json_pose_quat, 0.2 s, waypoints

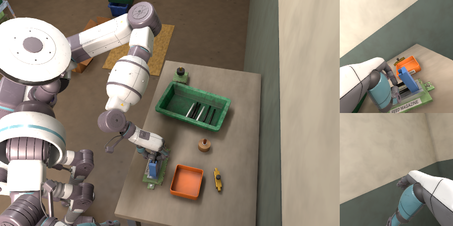R 404 -606 328, 85 5 -53, 27 -90 35, 119, tips 21 -14 152, 30 130 154, 6 130 155. L 534 -214 63, 21 -6 -98, -94 25 -22, 0, tips 24 -45 133, 28 -69 136, 9 -56 79. Base. Camera 488 -842 1122, 10 62 -78, 99 -15 0
{"right": {"position": [0.404, -0.606, 0.328], "rotation": [0.089, 0.850, 0.206, 0.476], "gripper": 0.119, "thumb": [0.021, -0.014, 0.152], "index": [0.030, 0.130, 0.154], "middle": [0.006, 0.130, 0.155]}, "left": {"position": [0.534, -0.214, 0.063], "rotation": [0.066, -0.606, 0.788, -0.089], "gripper": 0.000, "thumb": [0.024, -0.045, 0.133], "index": [0.028, -0.069, 0.136], "middle": [0.009, -0.056, 0.079]}, "base": [0.000, 0.000, 0.000]}

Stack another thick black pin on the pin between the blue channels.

{"left": {"position": [0.533, -0.214, 0.043], "rotation": [0.065, -0.606, 0.788, -0.090], "thumb": [0.025, -0.050, 0.131], "index": [0.029, -0.064, 0.133]}}
